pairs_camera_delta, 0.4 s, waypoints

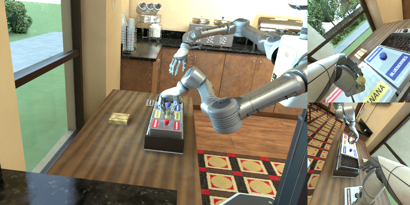R 164 -192 1670, -7 93 36, -59 26 -77, 104, tips 8 -13 131, 24 113 135, 7 115 134, -11 115 130. L 70 41 1337, -10 92 39, 93 22 -29, 19, tips 15 -30 135, 25 -66 137, 6 -65 136, -11 -58 132. Base. Camera 660, 7 -93 -37

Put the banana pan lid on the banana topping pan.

R: position x=-13 y=+10 z=+9 rotation rx=-0.1 ry=+0.9 rz=+0.3 grip=-8 thumb thumb_x=+1 thumb_y=+8 thumb_z=+2 index index_x=+0 index_y=-9 index_z=+1 middle middle_x=+0 middle_y=-9 middle_z=+1 ring ring_x=+0 ring_y=-10 ring_z=+1 | L: position x=+1 y=-16 z=-8 grip=+6 thumb thumb_x=+0 thumb_y=+4 thumb_z=+0 index index_x=+0 index_y=-4 index_z=+0 middle middle_x=+0 middle_y=-4 middle_z=+0 ring ring_x=+0 ring_y=-5 ring_z=+0 | base forward=+0 left=+0 turn_left=+0.0
